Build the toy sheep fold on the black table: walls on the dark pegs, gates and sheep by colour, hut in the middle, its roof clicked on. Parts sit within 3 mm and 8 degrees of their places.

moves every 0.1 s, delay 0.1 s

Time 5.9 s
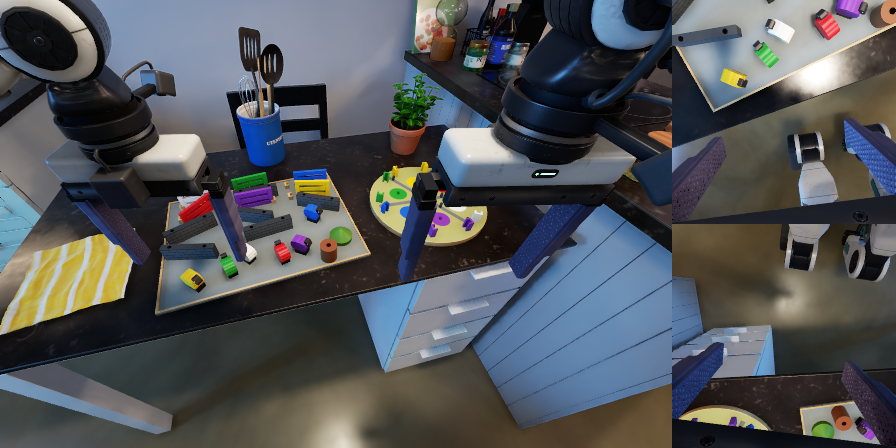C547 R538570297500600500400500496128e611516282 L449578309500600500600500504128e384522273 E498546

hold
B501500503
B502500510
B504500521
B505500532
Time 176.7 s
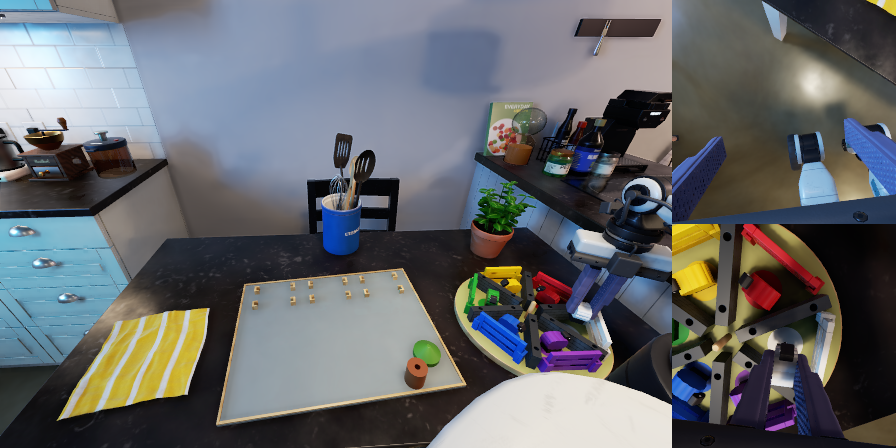C531 R628613349500600500589500454021e626546274 L410585254500600500574500567128e383529185 E458531

R500515500e500506500
Re500502500
hold
hold
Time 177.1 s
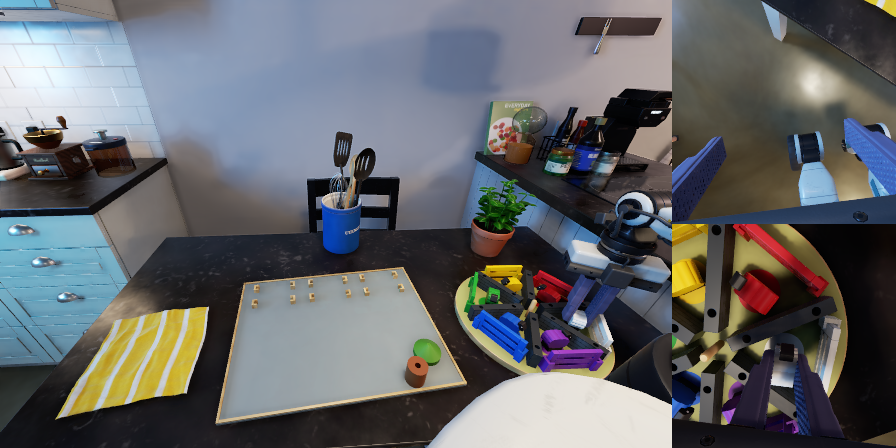C531 R628619349500600500589500453021e626547274 L410584255500600500574500567128e383528185 E458531

R499502500
R499504500
R500505500
R500506500
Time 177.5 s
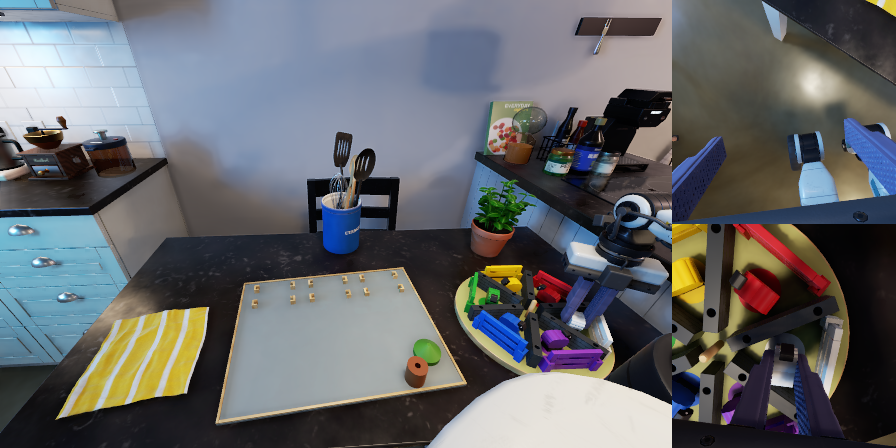C531 R628621349500600500589500454021e625547274 L410584255500600500574500567128e383528185 E458531

R500508500
R500509500
hold
hold
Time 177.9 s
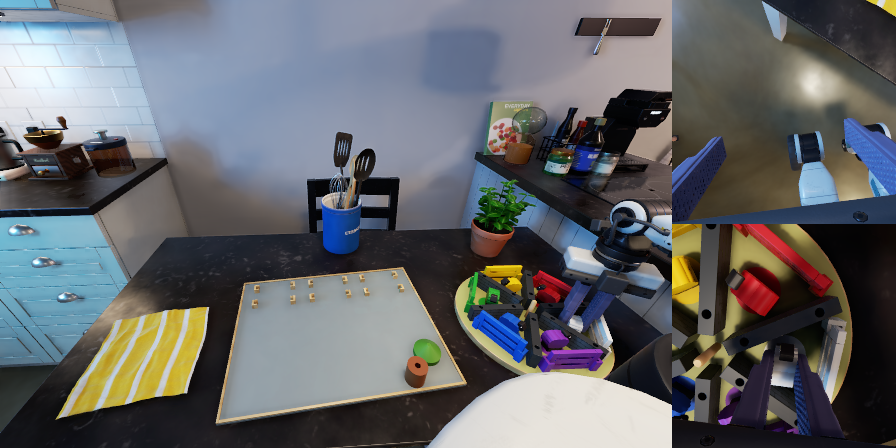C531 R628623349500600500589500454021e626548274 L410584255500600500574500567128e383528185 E458531

R500504500
hold
R500503500500500500510
R500502500
R500500500
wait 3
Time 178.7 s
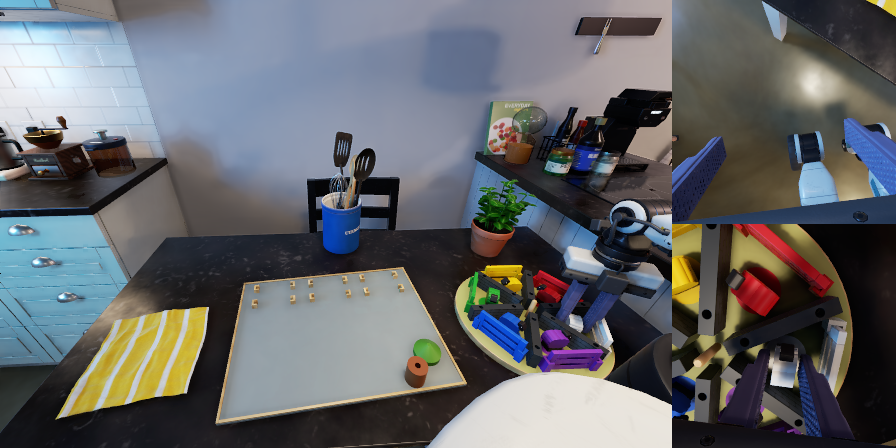C531 R628623349500600500589500454031e625547274 L410584255500600500574500567128e383528185 E458531

hold
hold
R500487500e500501499
R499474500
R493469498
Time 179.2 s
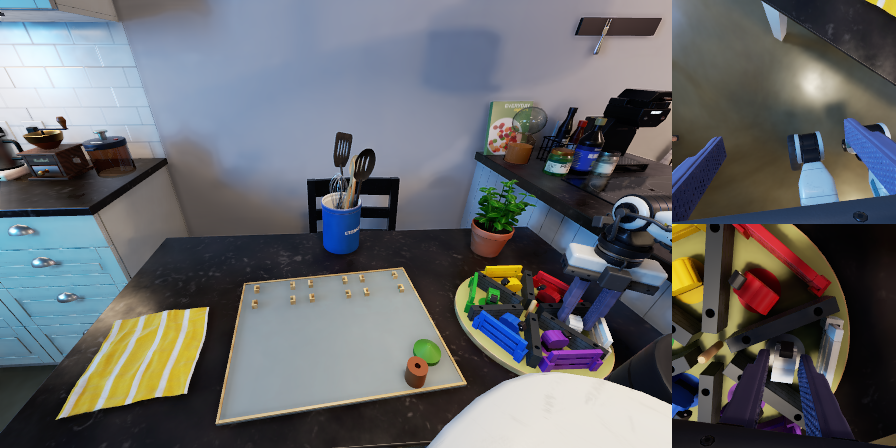C531 R628619349500600500589500454031e625548274 L410584255500600500574500567128e383528185 E458531

R484472495500500500522
R472480492
R461488489e501500493
R454495487e500504496
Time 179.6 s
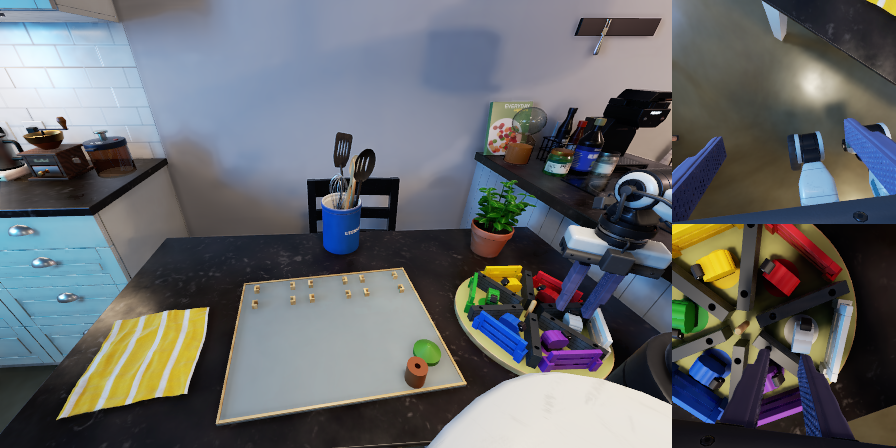C531 R621610347500600501589500454031e626545272 L410584255500600500574500567128e383528185 E458531

R451499487e500504498
R450501487e500501501
R450501486e499500507
R450501486e499499510
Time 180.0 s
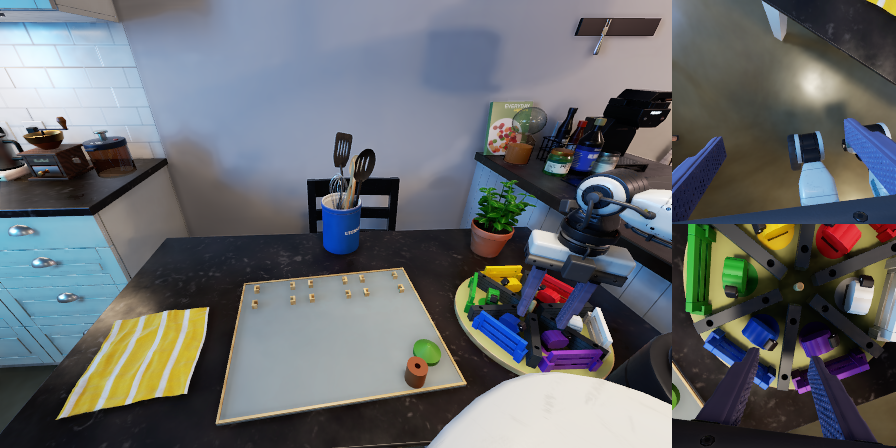C531 R597608340501600501588500453053e626546270 L410584255500600500574500567128e383528185 E458531

R450501486e498499515
R450501486e498501518
R450501486e497500522
R451501486e494500528
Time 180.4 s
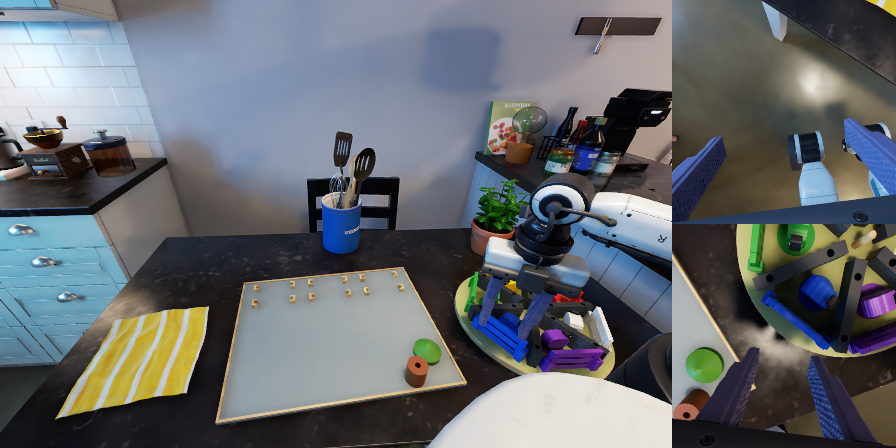C531 R578608335501600501589500454053e625545276 L410584255500600500574500567128e383528185 E458531

R451501487
R450501487
R451502487
R454506487
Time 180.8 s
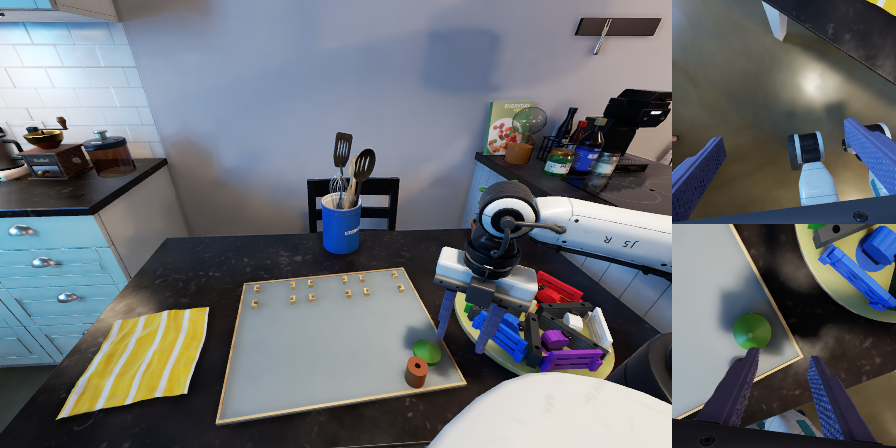C531 R553609328501600500589499454053e621544292 L410584255500600500574500567128e383528185 E458531

R460511489
R472515493
R484516495
R493510497
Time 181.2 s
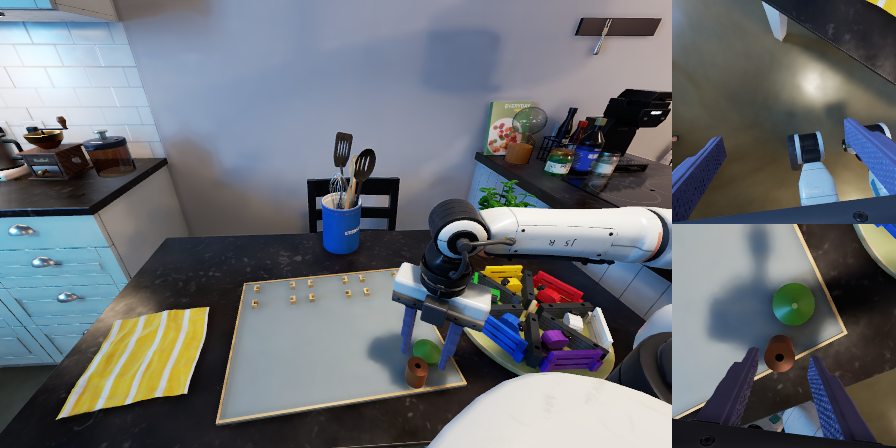C531 R539614324501600500589499453053e612542308 L410584255500600500574500567128e383528185 E458531

hold
R500500500
hold
R500501501
R501506501
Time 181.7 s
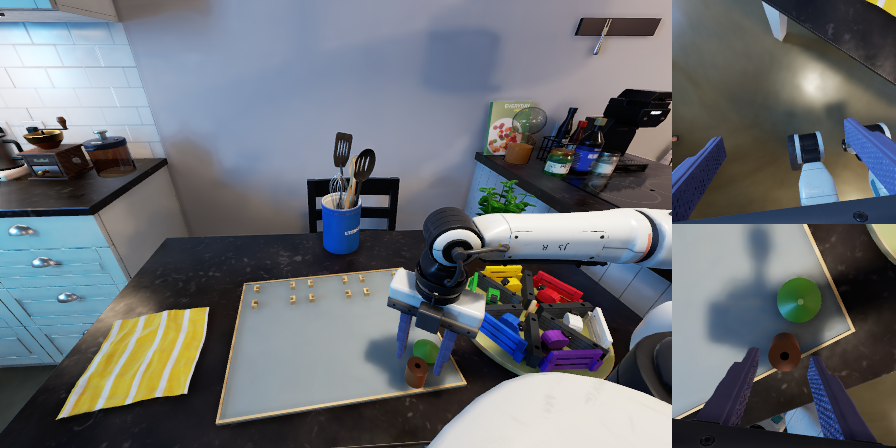C531 R537616323500600500589500453053e611542310 L410584255500600500574500567128e383528185 E458531

R501510500
R500511500
R500509501
hold
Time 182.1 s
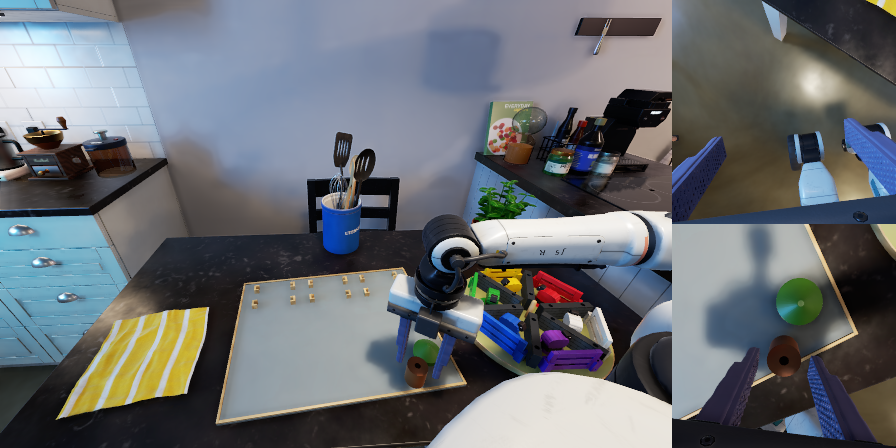C531 R538619323500600500589500453053e611542310 L410584255500600500574500567128e383528185 E458531

R500501500
R500500500500500500477
hold
hold
hold
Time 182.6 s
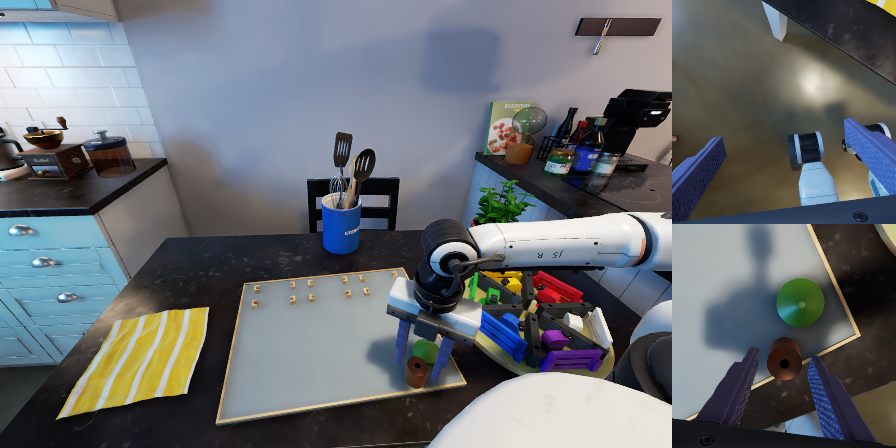C531 R538621323500600500589500453053e611542310 L410584255500600500574500567128e383528185 E458531

hold
hold
hold
R500500500500500500493
R500500500500500500504
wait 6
R500488500
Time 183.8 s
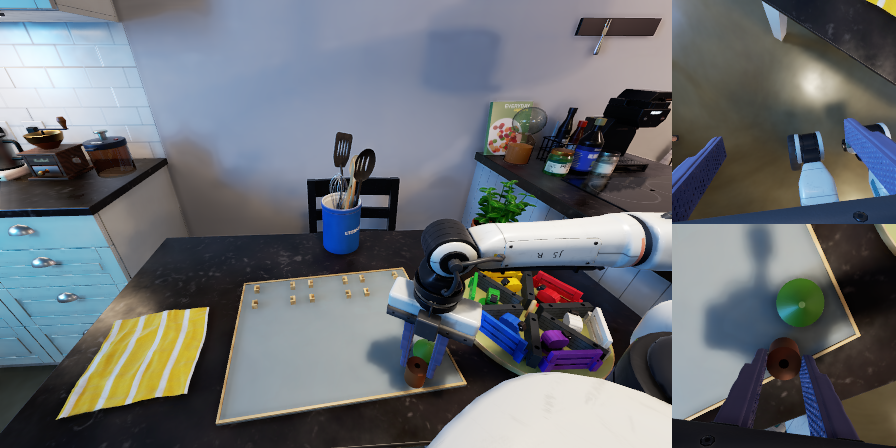C531 R538621323500600500589500453036e611542310 L410584255500600500574500567128e383528185 E458531

R501475500
R508471503e508504487
R518473508
R529479514
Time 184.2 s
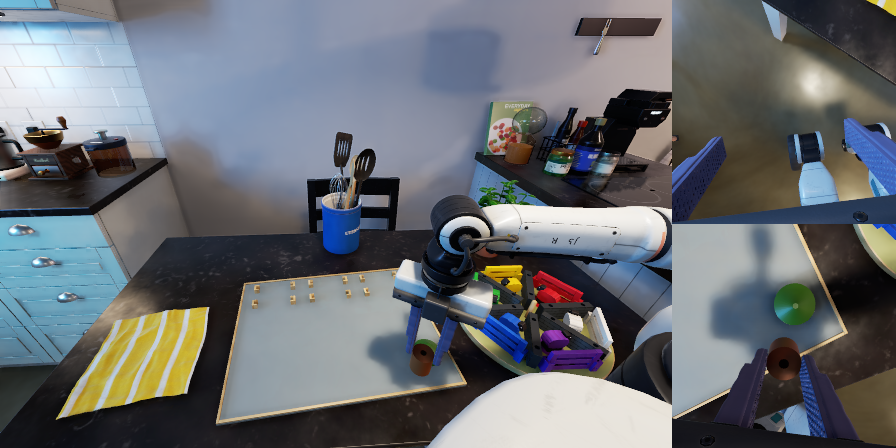C531 R540611325500600500589500454036e613543308 L410584255500600500574500567128e383528185 E458531

R538485518
R543489520e516505467
R545492521e513505470
R545494522e510504474
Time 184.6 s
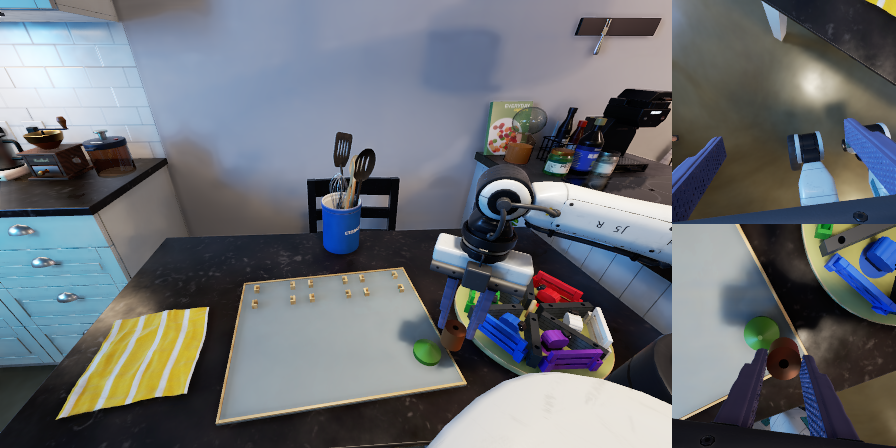C531 R557604333499600500589500454036e620545295 L410584255500600500574500567128e383528185 E458531

R546494521e506503480
R546493521e505502483
R546493521e503502488
R545493522e503492491
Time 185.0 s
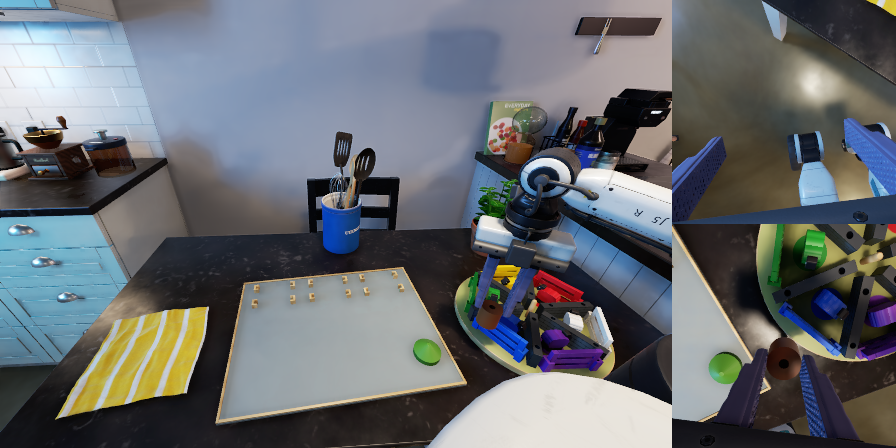C531 R574601341499600500589500454036e623546285 L410584255500600500574500567128e383528185 E458531

R545494522e502486495
R545494522e500491500
R545495522e499496504
R542501520e499498504
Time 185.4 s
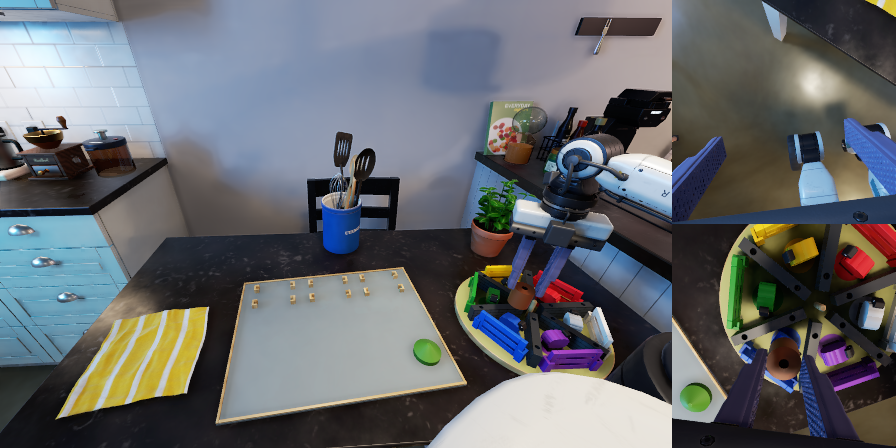C531 R597598352499600500589500453036e624543282 L410584255500600500574500567128e383528185 E458531

R536507517e498500506
R524513512
R512517507
R504511503
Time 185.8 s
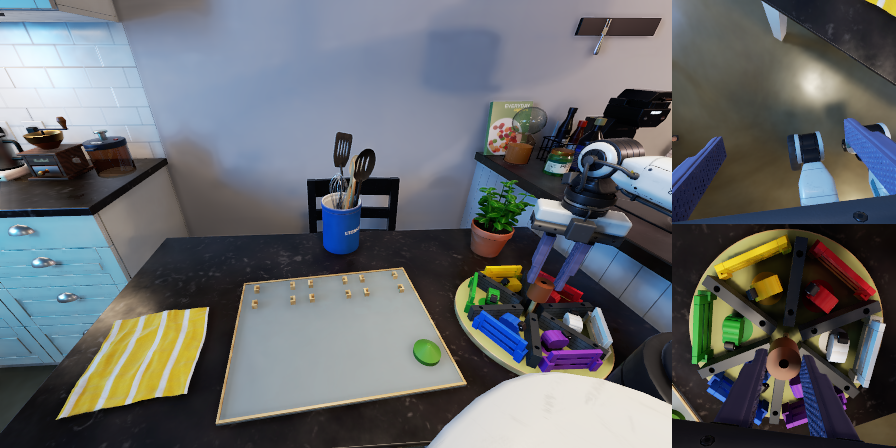C531 R610601358499600500589500453036e623543284 L410584255500600500574500567128e383528185 E458531

hold
R499500499500500500500
hold
R500501500
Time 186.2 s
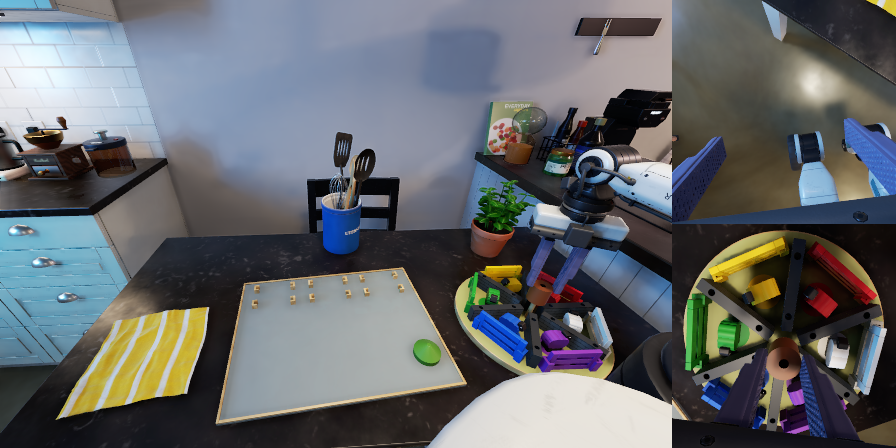C531 R611604358500600500589500454036e624543284 L410584255500600500574500567128e383528185 E458531

R500502500
R500504500
R500507500
R500511500
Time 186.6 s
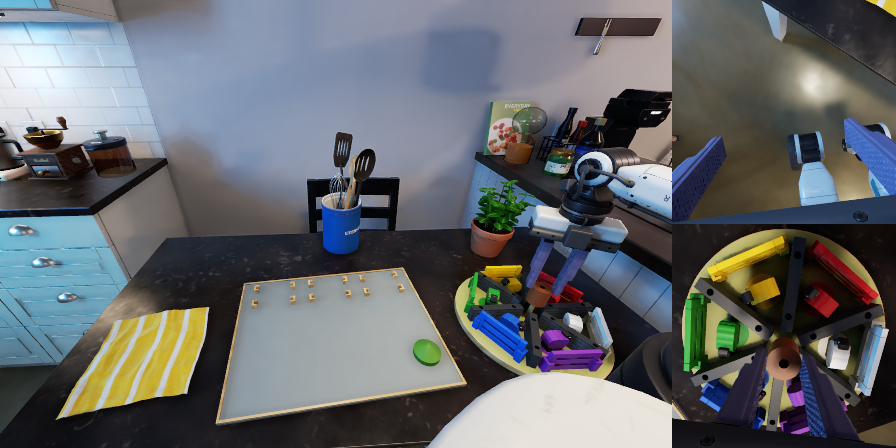C531 R611606358500600500589500454036e624543284 L410584255500600500574500567128e383528185 E458531

R500520500
R499528500e500505500 Le500500500
R499526500e500506500
R500519501
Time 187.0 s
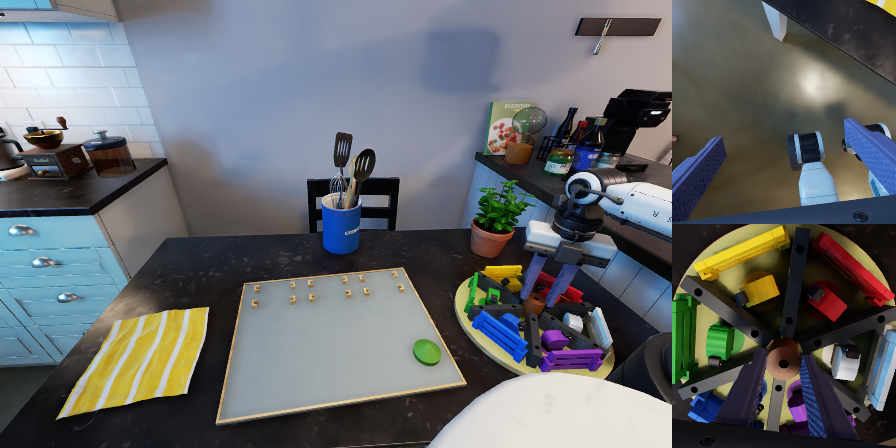C531 R611615358500600500589500453036e624544284 L410584255500600500574500567128e383528185 E458531

R500509500
hold
R500501500
hold
R500501500500500500510
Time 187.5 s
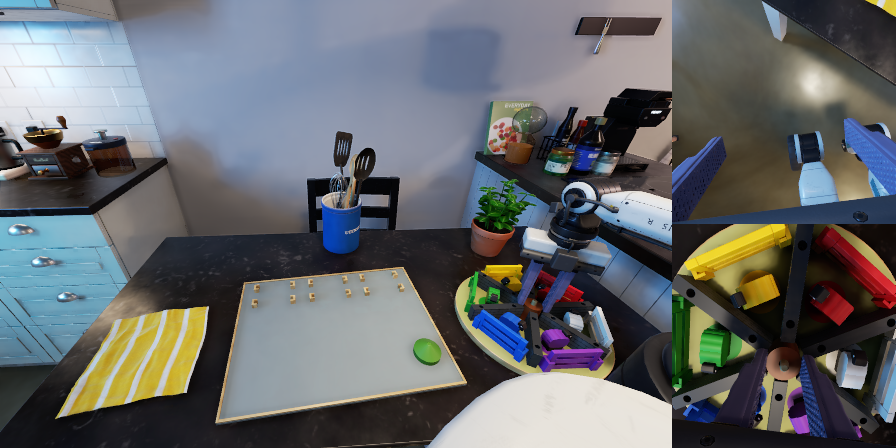C531 R611618358500600500589500454036e624544284 L410584255500600500574500567128e383528185 E458531

R500500500
R500499500
hold
hold
hold
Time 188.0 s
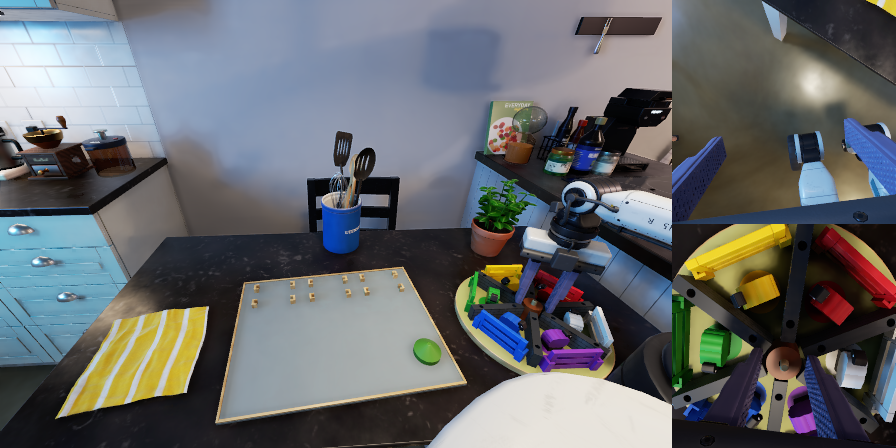C531 R611618358500600500589500454046e624544284 L410584255500600500574500567128e383528185 E458531

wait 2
R498489499
R494478498500500500524
R482477493500502500500
R470483489500504500500e500502498
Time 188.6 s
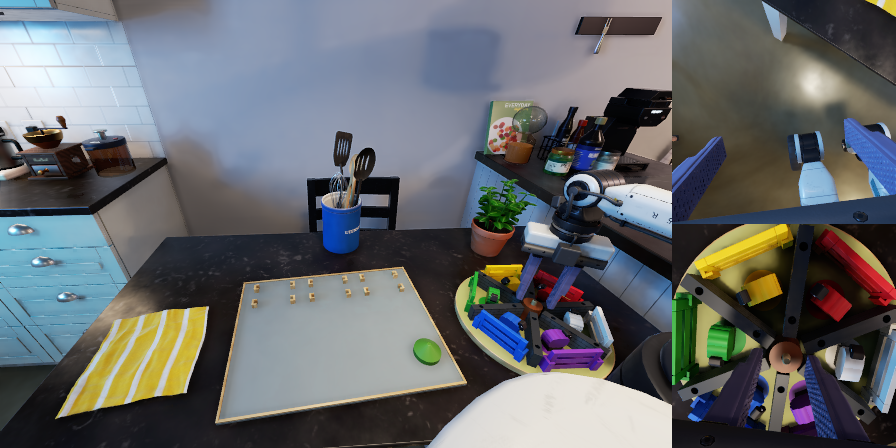C531 R610613358500600500589500454046e624543284 L410584255500600500574500567128e383528185 E458531

R460490486499506500500
R453496485499507500500
R450500483500508501500
R450501483500509501500e498501508
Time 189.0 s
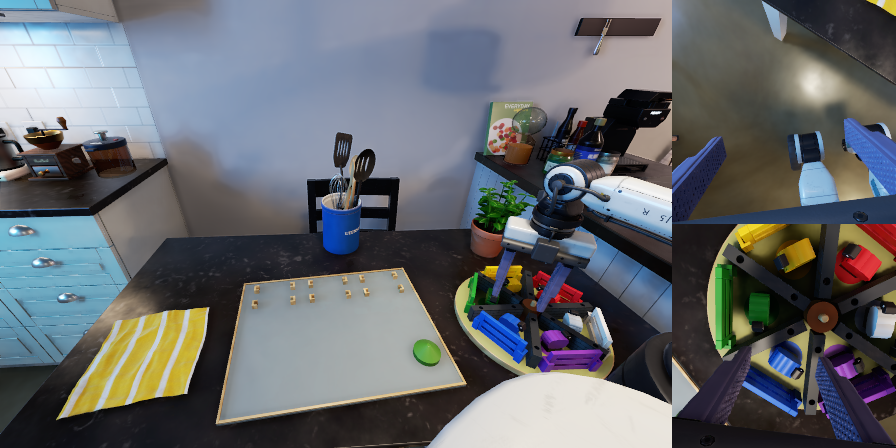C531 R593609352501600500584500446070e624543284 L410584255500600500574500567128e383528185 E458531

R451501483499510501500e495503515
R450500483499510500500e494500520
R450501483500509500500e492499522
R451502483500508501500e490500525
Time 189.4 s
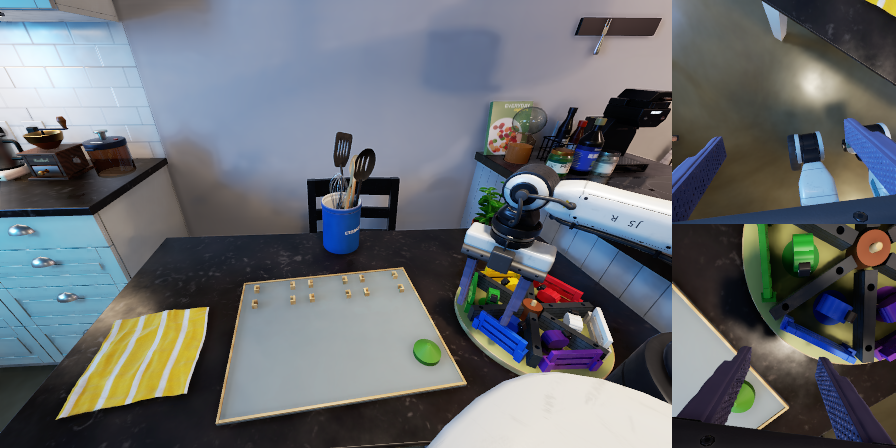C531 R574609345500600500577500436070e622543289 L410584255500600500574500567128e383528185 E458531

R454506485500507501500e488499527
R460511486499506501500
R472515490499504501500
R484517494
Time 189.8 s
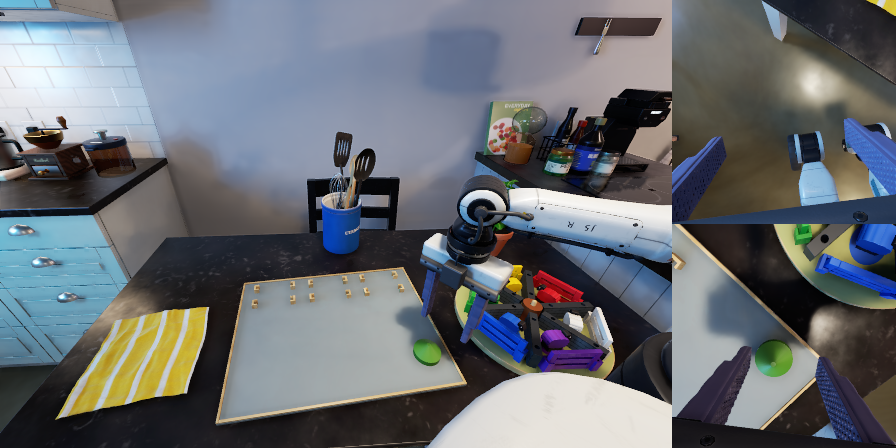C531 R551611338501600500569500427070e617543301 L410584255500600500574500567128e383528185 E458531

R493511498
hold
hold
hold
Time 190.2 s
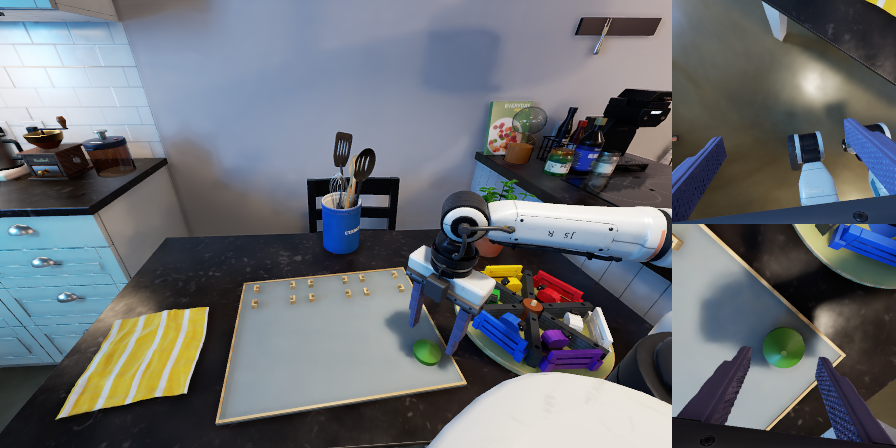C531 R547616336500600500567500426070e615542305 L410584255500600500574500567128e383528185 E458531

hold
R500510500
R500520501
R500525501
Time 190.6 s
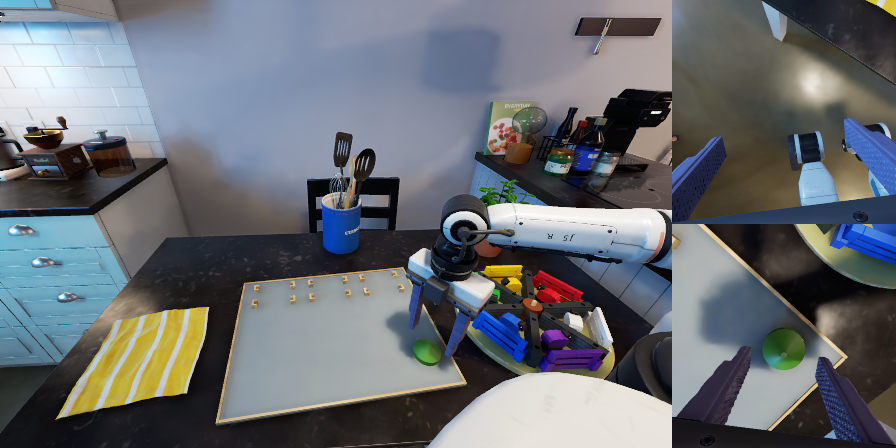C531 R547619336500600500567500426070e615542305 L410584255500600500574500567128e383528185 E458531

R500525500
R500519499
R500512500
R500506500
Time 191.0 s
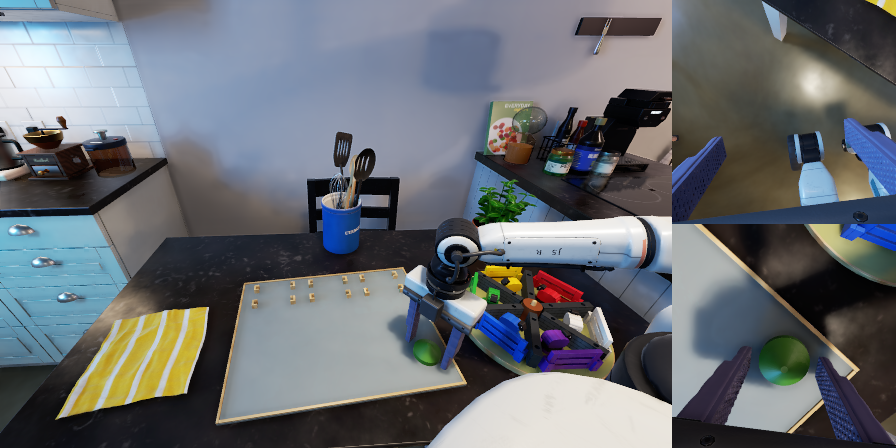C531 R547628336500600499567500426070e613542307 L410584255500600500574500567128e383528185 E458531

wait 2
R500499500500500500460
R500500500500500500460
R500500500500500500460
hold
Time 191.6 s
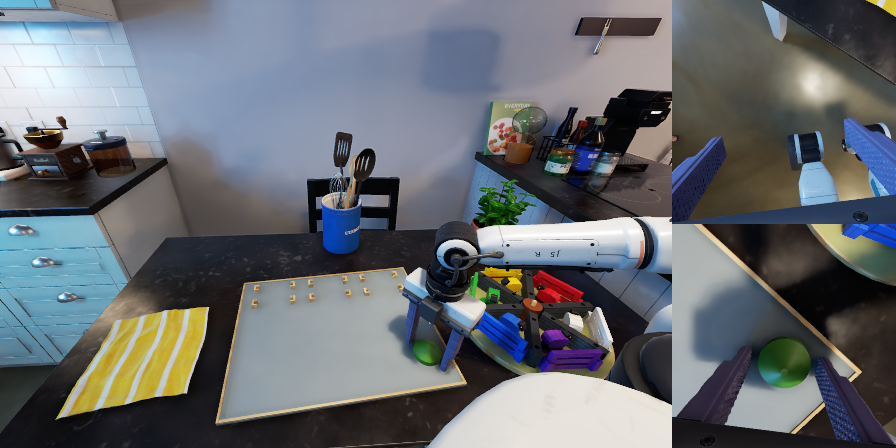C531 R547629336500600500568500426070e613542307 L410584255500600500574500567128e383528185 E458531

R500500500500500500460
R500500500500500500490
R500500500500500500490
R500500500500500500490
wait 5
R500487500
R501474501
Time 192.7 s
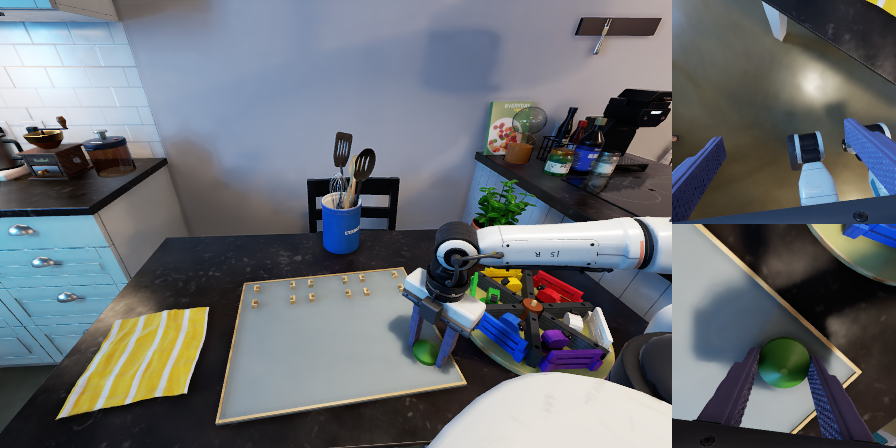C531 R547629336500600500568500426052e613542307 L410584255500600500574500567128e383528185 E458531

R506469502e507502490
R514470504e508503485
R525475509e512503479
R536482512e513502475
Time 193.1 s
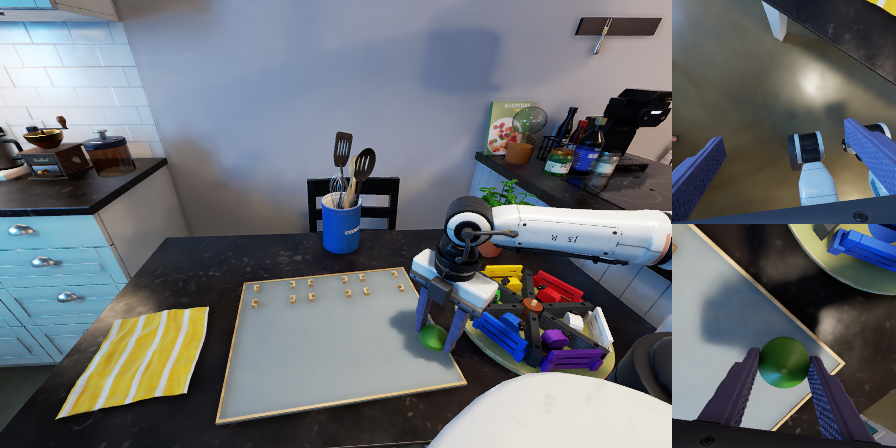C531 R550617337500600500568500426052e616542302 L410584255500600500574500567128e383528185 E458531

R543488514e512502473
R546492515e511501474
R547494517e509500477
R548494516e506500482
